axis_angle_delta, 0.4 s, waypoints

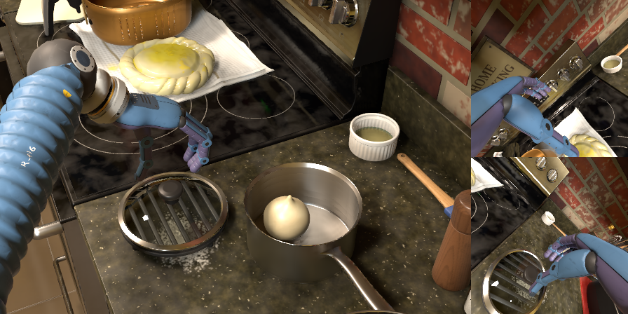R 644 -322 1042, 9 -1 -100, 99 -9 9, 65, tips 15 1 143, 23 80 142, 6 82 142, -11 82 137. L 876 -17 1242, 0 0 -100, -100 0 0, 116, tips 15 27 139, 23 -111 142, 6 -111 142, -10 -112 137. Camera 453 -1045 1688, 30 70 -65, 91 -41 -2

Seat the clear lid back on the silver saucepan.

right position: -0.2 0.2 -0.2; rotation: 0.34 0.93 0.17 0.4; gripper: 6.3; thumb: 0.0 0.1 0.0; index: 0.0 0.0 0.0; middle: 0.0 -0.1 0.0; ring: 0.0 0.1 0.0
left position: 0.0 0.0 0.0; rotation: -0.38 -0.81 0.45 0.1
